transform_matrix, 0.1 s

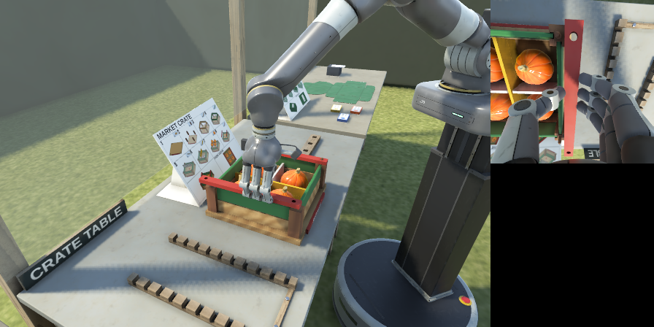R 723 9 174, 2 2 -100, 70 71 3, 21, tips 0 -25 176, 30 19 178, 0 20 178, -30 20 178. Base. Camera 974 665 677, -25 -83 -51, -95 30 -2
matrix: -0.714 0.700 0.019 0.723 0.700 0.714 0.018 0.009 -0.001 0.026 -1.000 0.174; gripper: 0.021; thumb: 0.000 -0.025 0.176; index: 0.030 0.019 0.178; middle: 0.000 0.020 0.178; ring: -0.030 0.020 0.178
base: 0.000 0.000 0.000

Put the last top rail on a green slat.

matrix: -0.712 0.702 0.020 0.717 0.702 0.712 0.017 0.005 -0.002 0.027 -1.000 0.174; gripper: 0.006; thumb: 0.000 -0.011 0.172; index: 0.030 0.012 0.175; middle: 0.000 0.014 0.176; ring: -0.030 0.013 0.175
